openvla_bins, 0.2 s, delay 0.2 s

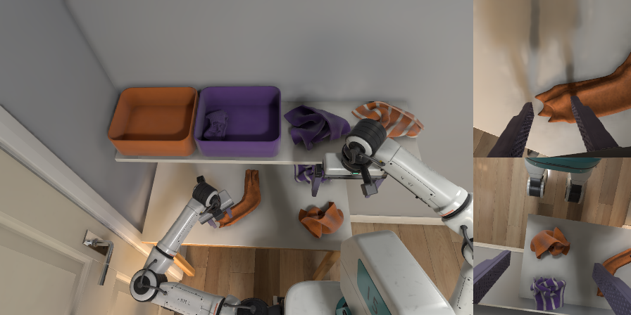R 280 92 862, 8 51 86, -99 -1 10, 128. L -56 232 1197, 16 47 87, 84 -53 13, 58. Base. Camera 1923, -8 -51 -86

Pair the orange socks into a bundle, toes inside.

128 128 128 128 128 128 255 128 129 129 128 128 128 110 128 128 128
